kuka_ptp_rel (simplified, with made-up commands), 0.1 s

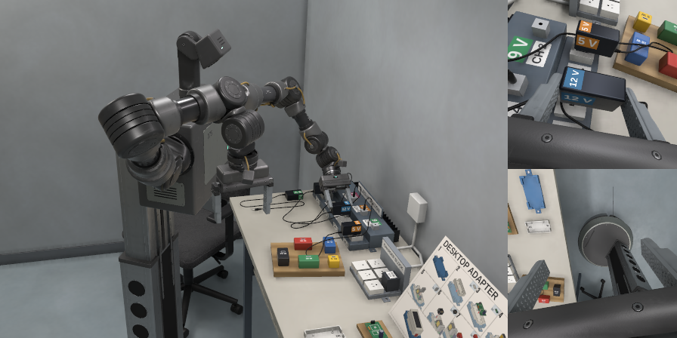R joints 160 53 -123 136 -81 45 -145, 331 -350 501, 0 0 -100, -77 -64 0, 110. L joints 64 76 -121 83 9 40 55, 436 477 105, 41 -72 -56, -86 -50 1, 69. Torso joints 853. Base. Camera 716 -1465 1179, -28 86 -43, 95 31 1

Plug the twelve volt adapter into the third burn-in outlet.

L: PTP_REL {A1 -0.37, A2 -0.26, A3 0.09, A4 -0.27, A5 0.33, A6 -0.01, A7 0.12}
L: GRIP(59.3)
